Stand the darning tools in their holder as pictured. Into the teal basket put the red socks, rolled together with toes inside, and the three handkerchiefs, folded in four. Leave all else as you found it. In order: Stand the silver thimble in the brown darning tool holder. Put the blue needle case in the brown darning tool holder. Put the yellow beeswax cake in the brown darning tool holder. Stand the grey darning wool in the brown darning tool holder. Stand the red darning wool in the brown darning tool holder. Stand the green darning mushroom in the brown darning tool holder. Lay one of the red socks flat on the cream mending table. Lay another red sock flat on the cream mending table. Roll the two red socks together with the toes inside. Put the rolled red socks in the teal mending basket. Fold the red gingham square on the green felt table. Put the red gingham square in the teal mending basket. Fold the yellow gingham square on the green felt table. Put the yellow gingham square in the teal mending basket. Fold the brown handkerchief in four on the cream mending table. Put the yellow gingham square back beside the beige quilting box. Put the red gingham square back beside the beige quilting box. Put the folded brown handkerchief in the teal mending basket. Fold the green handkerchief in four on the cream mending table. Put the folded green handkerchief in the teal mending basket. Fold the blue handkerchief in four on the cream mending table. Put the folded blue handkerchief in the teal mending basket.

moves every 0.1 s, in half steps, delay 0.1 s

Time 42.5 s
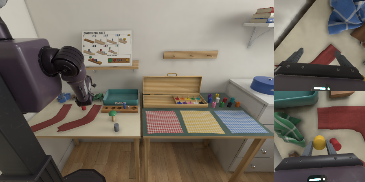C528 R387653496500600500498500400042e420598413 L314650488500600500575500566110e323604401

R567484465
R570482466
R572482465e498510469
R573480466
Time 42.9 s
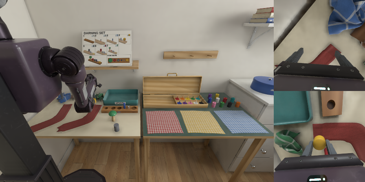C528 R402649489500600500499500400042e422602403 L314650488500600500575500566110e323604401

R577480469
R580478471
R581478473
R583478475
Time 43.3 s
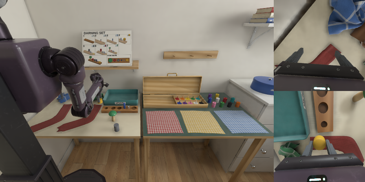C528 R419645482500600500498500400042e421604396 L314650488500600500575500566110e323604401

R584476476
R586476480
R585478482
R586478484
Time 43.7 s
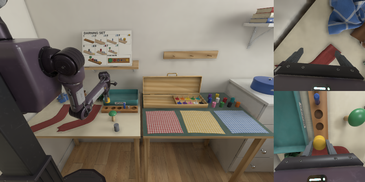C528 R437640478500600500499500400042e419604394 L314650488500600500575500566110e323604401

R585480487
R584482490
R585484491
R585488494
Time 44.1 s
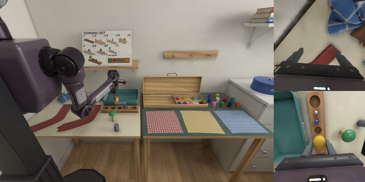C528 R456636475500600500498500400042e422604398 L314650488500600500575500566110e323604401

R581494496
R578500498
R574506500
R568518502
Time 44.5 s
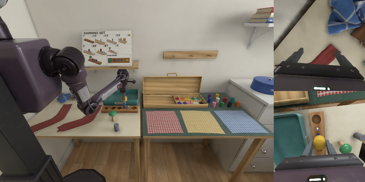C528 R474635475500600500499500400042e429603403 L314650488500600500575500566110e323604401

R560528504
R547538505
R535544505
R522548501
